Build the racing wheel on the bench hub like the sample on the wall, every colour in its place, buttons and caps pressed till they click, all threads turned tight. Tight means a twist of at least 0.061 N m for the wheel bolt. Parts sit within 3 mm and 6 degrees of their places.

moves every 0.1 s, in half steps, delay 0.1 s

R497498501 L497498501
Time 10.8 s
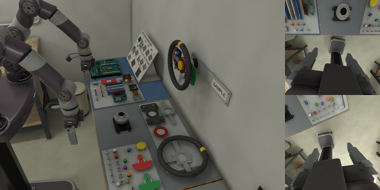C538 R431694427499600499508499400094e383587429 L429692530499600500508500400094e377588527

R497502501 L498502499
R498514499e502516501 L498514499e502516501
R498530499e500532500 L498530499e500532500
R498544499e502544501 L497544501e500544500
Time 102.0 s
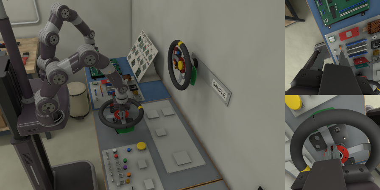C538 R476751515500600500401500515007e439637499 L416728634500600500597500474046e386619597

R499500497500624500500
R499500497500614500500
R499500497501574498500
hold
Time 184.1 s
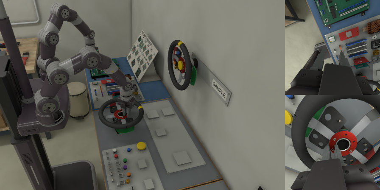C538 R482751521501600500403501523015e441641502 L416728634500600500597500474046e386619596

R499498497500376500500
R498498499500376500500
R498498499499376497500
R499498497499376497500
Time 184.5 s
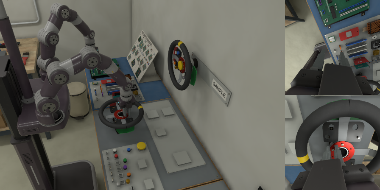C538 R482751521500600500421501438015e441641502 L416728634500600500597500474046e386619596

R499500497498376499500
R499500497500376500500
R498498499501376498500
R499498497499376497500
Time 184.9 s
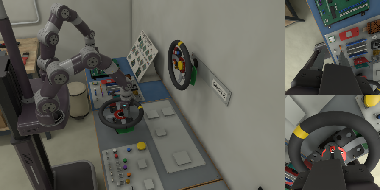C538 R482751521500600501499501400015e441641501 L416728634500600500597500474046e386619596

R499498497499376497500
R498498499498376499500
R498498499498376499500
R499500497499376497500
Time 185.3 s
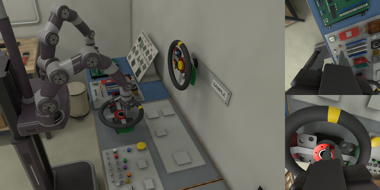C538 R482751521500600500578500437015e441641502 L416728634500600500597500474046e386619596

R497500497499376497500
R497498497499376497500
R498498499498376499500
R498498499498378499500
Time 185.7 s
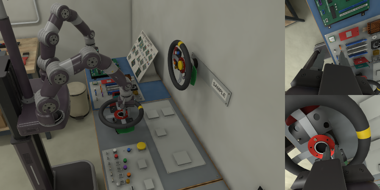C538 R482751521501600500598499522015e441641502 L416728634500600500597500474046e386619596

R499498497499376497500
R499498497501376498500
R499500497500376500500
R499500497498376499500
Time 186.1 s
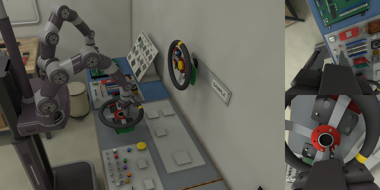C538 R482751521501600501544499590015e441641502 L416728634500600500597500474046e386619596

R499498497499384497500
R498498499501426498500
hold
R497498497500496500500
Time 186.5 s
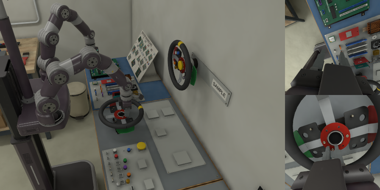C538 R482751521501600500479500598015e441641502 L416728634500600500597500474046e386619596

R499498497
R499498497500508500485
R498498499502550501500
R499498497502596501500
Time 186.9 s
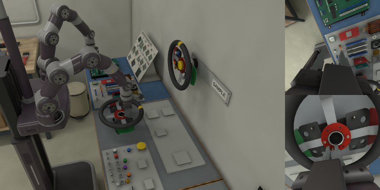C538 R482751521501600500485500599007e441641501 L416728634500600500597500474046e386619596

R499498497502618501500
R499498497499622502500
R499498497501624503500
R499498497502624501500
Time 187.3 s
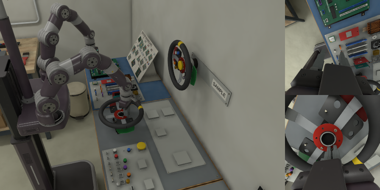C538 R482751521500600500563500577007e441641502 L416728634500600500597500474046e386619596

R499498497502624501500
R499498497501624503500
R498498499501624503500
R499498497501624503500
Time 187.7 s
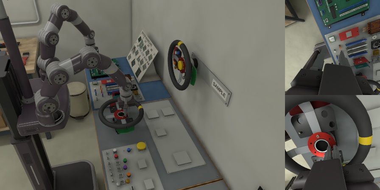C538 R482751521501600501600499510007e441641501 L416728634500600500597500474046e386619596

R499498497502624501500
R499498497502624501500
R501498498501624503500
R501498498501624503500
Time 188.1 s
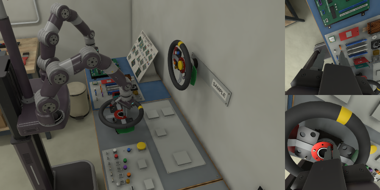C538 R482751521501600500561500421007e441641502 L416728634500600500597500474046e386619596

R501498498502624501500
R501498498502624501500
R501498498502624501500
R501498498502624501500
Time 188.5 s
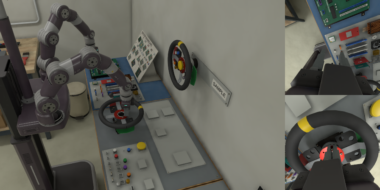C538 R482751521500600500476500403007e441641502 L416728634500600500597500474046e386619596

R501498498500624500500
R499498497502624501500
R500498496502624501500
R500498496502624501500
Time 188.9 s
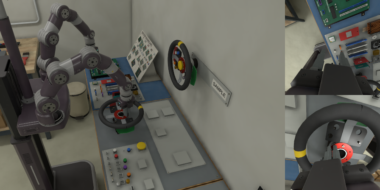C538 R482751521500600501409501458007e441641502 L416728634500600500597500474046e386619596

R500498496500624500500
R500498496500624500500
R499498497501624503500
R499498497501616503500
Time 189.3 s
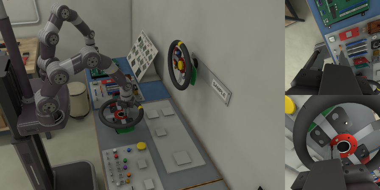C538 R482751521501600500406501534007e441641502 L416728634500600500597500474046e386619596

R499498497500574500500
R499498497500528500500
hold
R499498497500500500500
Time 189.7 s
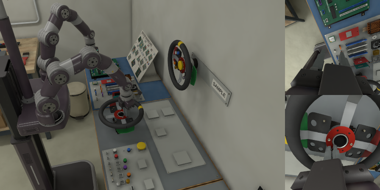C538 R482751521500600500438500579007e441641502 L416728634500600500597500474046e386619596

hold
hold
R499498497501450498510
R499498497499400497508
R497498497499378497500
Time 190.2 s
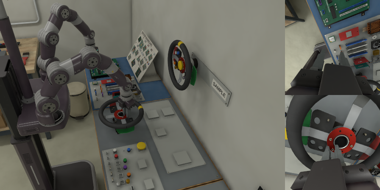C538 R482751521501600500415500553015e441641502 L416728634500600500597500474046e386619596

R499498497498378499500
R499498497498376499500
R498498499501376498500
R498498499501376498500
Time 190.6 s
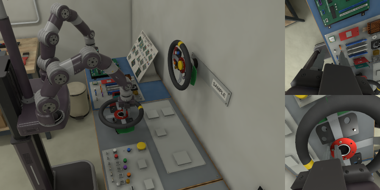C538 R482751521501600500405501467015e441641502 L416728634500600500597500474046e386619596

R499498497498376499500
R499498497498376499500
R499500497498376499500
R499500497501376498500
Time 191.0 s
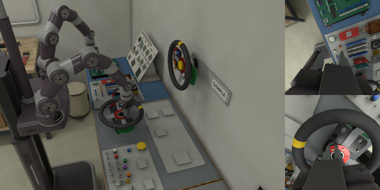C538 R482751521501600500456500410015e441641502 L416728634500600500597500474046e386619596

R496498498501376498500
R496498498499376497500
R499498497499376497500
R499498497498376499500
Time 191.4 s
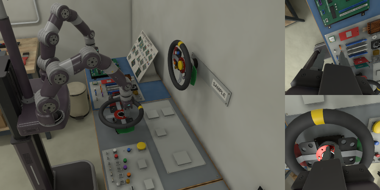C538 R482751521501600501553500415015e441641501 L416728634500600500597500474046e386619596

R499498497498376499500
R498500499499376497500
R499500497499376497500
R499498497499376497500
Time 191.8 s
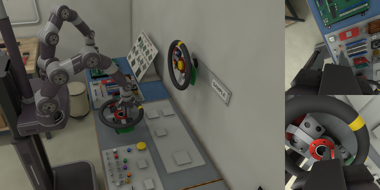C538 R482751521501600501599499488015e441641502 L416728634500600500597500474046e386619596

R499498497498376499500
R498498499498376499500
R498498499499376497500
R499498497501378498500
